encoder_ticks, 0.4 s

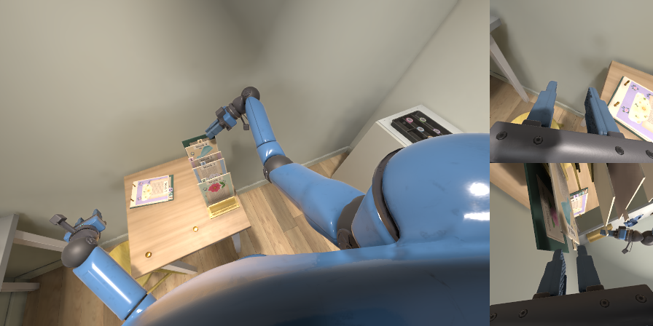R joints 5 41 65 59 -105 -65, 648 -77 1049, -5 83 -55, -97 9 22, 20. L joints 32 -9 116 10 -52 165, 499 442 939, 76 32 -56, 35 -94 -5, 42. Torso joints 706. Base. Camera 97 -25 1620, 52 -20 -83, -36 -93 0
2101,2512,2791,2720,849,1305,20,2413,1944,3371,2162,1453,3923,42,706,0,0,2048

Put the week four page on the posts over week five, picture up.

2093,2540,2708,2644,812,1174,20,2413,1944,3371,2162,1453,3923,42,706,0,0,2048
